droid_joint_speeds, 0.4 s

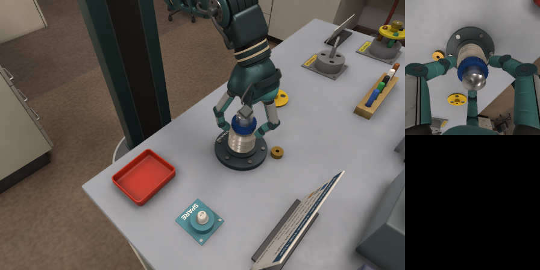R joints 6 23 78 8 -66 167, 558 -40 98, -7 -1 -100, -99 -10 7, 63, tips 0 -39 152, 35 20 152, -35 20 152. Torso joints 835. Base. Camera 831 -360 516, -53 40 -74, 62 79 -2

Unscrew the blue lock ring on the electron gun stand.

[0.00, 0.00, -0.02, 0.02, 0.01, -0.04, 0.66, 0.000, 0.016, 0.000, -0.011, -0.006, 0.000, 0.011, -0.006, 0.000, 0.000, 0.000, 0.000, 0.000]
